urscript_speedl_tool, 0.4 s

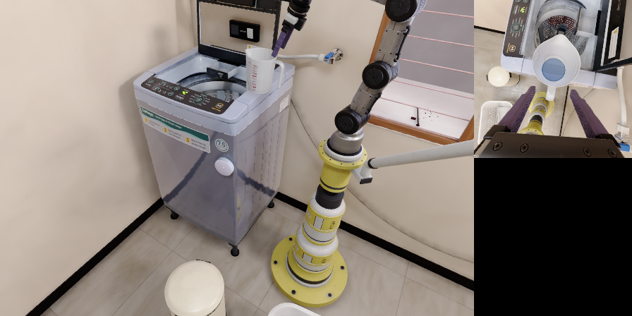R 152 395 1073, -29 94 20, 47 -4 88, 72. Camera 1574, 0 65 76, 100 1 0

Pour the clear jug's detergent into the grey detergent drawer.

speedl(in_tool([-0.022, 0.002, 0.018, -0.02, 0.00, 0.15]), a=5)
rq_move(35)
